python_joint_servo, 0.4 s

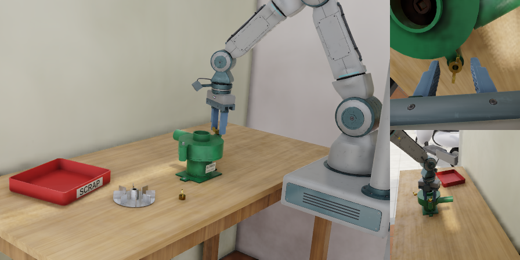R joints -2 21 14 117 -7 43 135, 482 107 141, 0 0 -100, 91 -41 0, 44. Torso joints 485. Base. Camera -473 1437 574, 60 -76 -26, -77 -63 6
arm.servo_j([-0.042, 0.374, 0.241, 2.035, -0.122, 0.747, 2.349])
arm.gripper.move(0.044)
torso.move(0.485)
base.move(0.000, 0.000, 0.000)

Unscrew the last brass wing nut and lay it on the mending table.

arm.servo_j([-0.046, 0.374, 0.238, 2.034, -0.126, 0.746, 2.354])
arm.gripper.move(0.000)
base.move(0.000, 0.000, -0.001)
